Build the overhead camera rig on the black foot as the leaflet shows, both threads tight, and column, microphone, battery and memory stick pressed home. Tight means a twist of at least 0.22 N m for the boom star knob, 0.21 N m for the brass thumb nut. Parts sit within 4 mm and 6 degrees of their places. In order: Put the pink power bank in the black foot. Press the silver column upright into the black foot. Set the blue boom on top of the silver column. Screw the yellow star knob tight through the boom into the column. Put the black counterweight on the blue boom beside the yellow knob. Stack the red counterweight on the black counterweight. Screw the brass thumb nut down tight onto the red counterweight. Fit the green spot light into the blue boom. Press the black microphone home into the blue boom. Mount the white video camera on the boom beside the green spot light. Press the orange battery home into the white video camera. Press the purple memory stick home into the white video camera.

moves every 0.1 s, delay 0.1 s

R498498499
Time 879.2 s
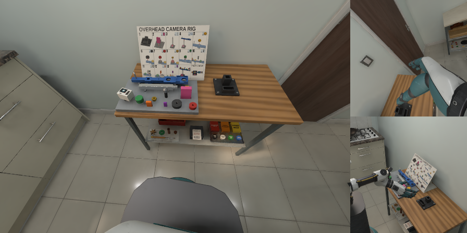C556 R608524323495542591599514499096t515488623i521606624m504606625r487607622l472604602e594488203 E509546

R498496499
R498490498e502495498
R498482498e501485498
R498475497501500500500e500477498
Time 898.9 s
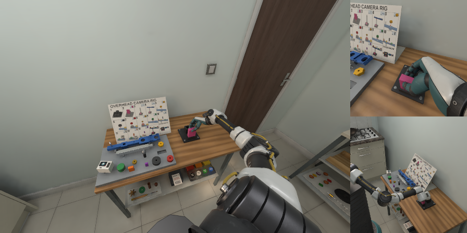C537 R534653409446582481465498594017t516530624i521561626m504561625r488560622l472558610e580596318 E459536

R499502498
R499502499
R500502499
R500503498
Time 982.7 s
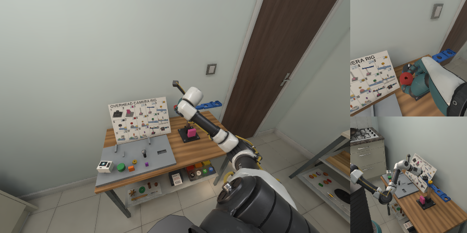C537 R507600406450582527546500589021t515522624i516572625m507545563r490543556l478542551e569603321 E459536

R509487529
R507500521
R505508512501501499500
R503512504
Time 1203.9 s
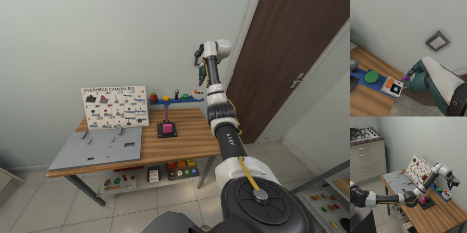C539 R545575428497600501483499598000t515537624i516554625m506545563r490543556l478542551e548573339 E459536

R499511499
R499505498
hold
hold
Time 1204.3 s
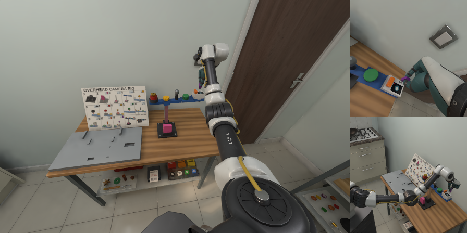C539 R545579429499600497483502598000t515537624i516554625m506545563r490543556l478542551e546573340 E459536

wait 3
R499498497
hold
hold
R500498497
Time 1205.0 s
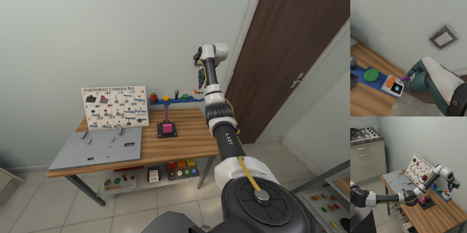C539 R545579429499600498483502598000t515537624i516554625m506545563r490543556l478542551e546573340 E459536

hold
hold
R500501498
R501504498499499501500
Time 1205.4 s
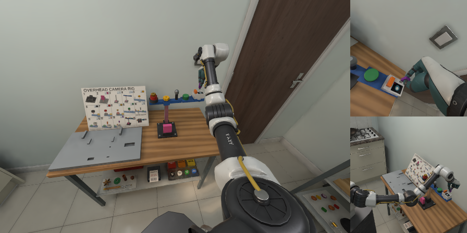C539 R545579429499600498483502598000t515537624i516554625m506545563r490543556l478542551e546573340 E459536

R502505498
R503504498499500501500
hold
hold
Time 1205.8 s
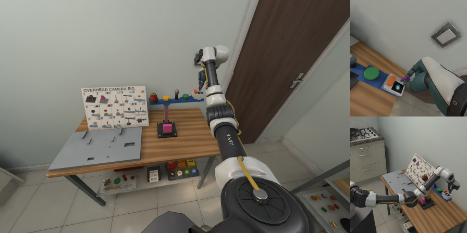C539 R546582429498600496482504598000t515537624i516554625m506545563r490543556l478542551e548574339 E459536

hold
R500499498
hold
R500500498
R500500497
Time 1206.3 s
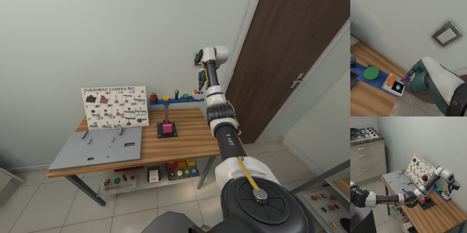C539 R546582429498600496482504598000t515537624i516554625m506545563r490543556l478542551e548574339 E459536

R500501497
R500501498
R499501498
R499502498
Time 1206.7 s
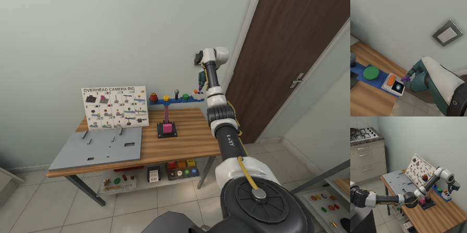C539 R546583429498600496482504598000t515537624i516554625m506545563r490543556l478542551e548575339 E459536

R499503498
R500498498
hold
hold
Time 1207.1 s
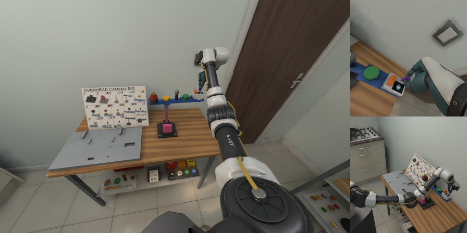C539 R546583429498600496482503598000t515537624i516554625m506545563r490543556l478542551e549575339 E459536

hold
hold
hold
Rt503526489i505476488
R499500498t504528487i506474486
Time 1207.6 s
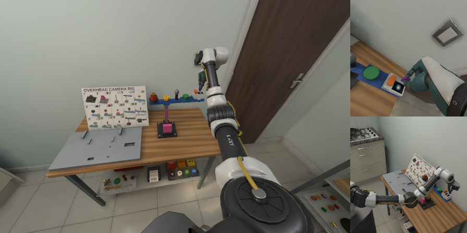C539 R546583429498600496482504598000t515537624i516554625m506545563r490543556l478542551e548575339 E459536

R499501498i506473486
R500502498
R500502498
R500503498
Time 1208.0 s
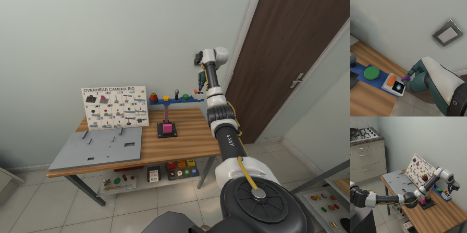C539 R546583429498600496482503598000t515537624i516555625m506545563r490543556l478542551e549575339 E459536

R499504498
R499505498
R499506498
R500506498
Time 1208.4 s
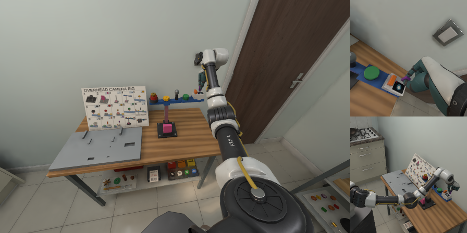C539 R546584429498600497482503598000t515537624i516555625m506545563r490543556l478542551e549576339 E459536

R500507499
hold
hold
R499499498
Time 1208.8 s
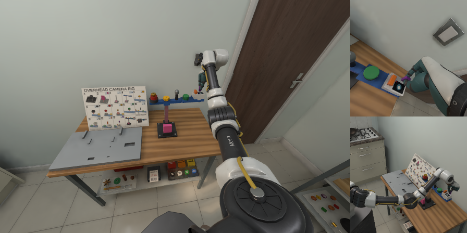C539 R546585429498600497482503598000t515537624i516555625m506545563r490543556l478542551e550576339 E459536

hold
hold
hold
hold
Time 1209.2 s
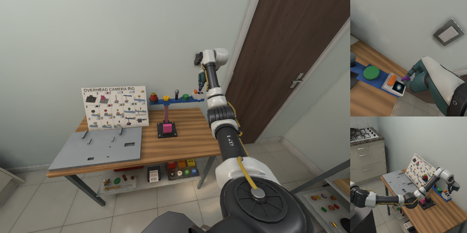C539 R546584429498600496482503598000t515537624i516555625m506545563r490543556l478542551e549576339 E459536

R500500498
R499501498t505533483i507467481
R499503498t505534481i507466479
R500505498500499499500t505535481
R500506498
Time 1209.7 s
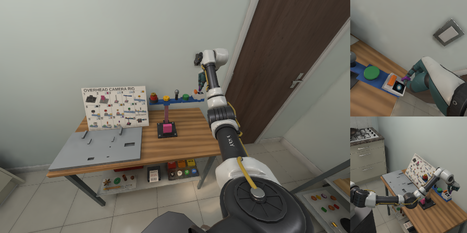C539 R546584429498600496482503598000t515538624i516555625m506545563r490543556l478542551e549576339 E459536

R499508498t505534482
R499510498
R500511499499500500500
R500513499i507465478
